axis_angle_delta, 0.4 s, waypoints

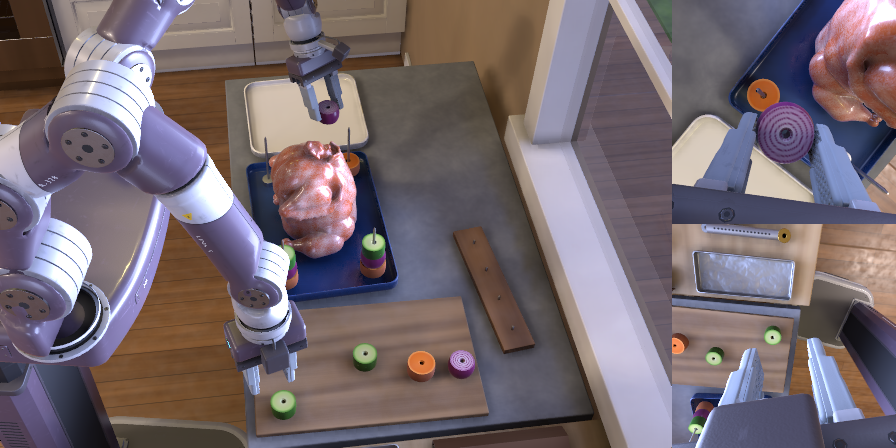R 334 -202 1134, 0 0 -100, -89 -45 0, 40. L 357 506 982, 25 -27 -93, -74 -67 -1, 45. Base. Camera 465 -837 2195, -4 65 -76, 100 7 0

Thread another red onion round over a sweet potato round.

right position: 0.0 0.0 0.0; rotation: 0.99 -0.17 -0.02 0.1
left position: 4.0 -0.2 -1.1; rotation: -1.00 0.03 0.02 0.6; gripper: 4.3
base: 0.0 0.0 0.0
